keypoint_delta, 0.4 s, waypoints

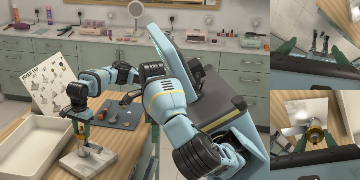R -246 812 1212, 0 100 0, -86 0 51, 51. L 47 612 932, 0 100 0, -16 0 99, 110. Base. Camera 1825, -1 45 90, 100 1 0

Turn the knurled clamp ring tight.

R500500500483500495515500506 L500500500 B500500500
